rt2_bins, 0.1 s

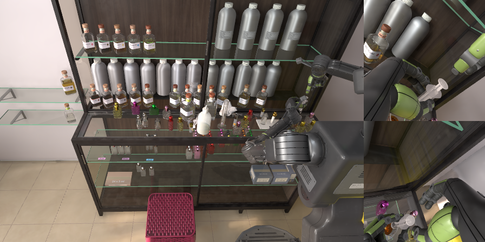R 594 -152 260, 1 0 -100, 70 -71 0, 40, tips 15 19 124, 24 75 125, 7 74 126, -10 40 66, -21 39 59. L 593 -144 171, 36 -90 -24, -93 -37 -1, 15, tips 14 -31 124, 24 -60 126, 5 -60 125, -10 -43 56, -22 -41 51. Base. Camera -468 614 913, 77 -5 -64, -4 -100 3

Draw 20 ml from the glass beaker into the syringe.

0 128 128 128 128 128 128 149 128 128 128 128 128 128 128 128 128 128 128 128 128 128 128 128 128 128 128 128 128 254 128 128 128 128 128 128 128 128 128 128 128 128 128 128 128 128 128 128
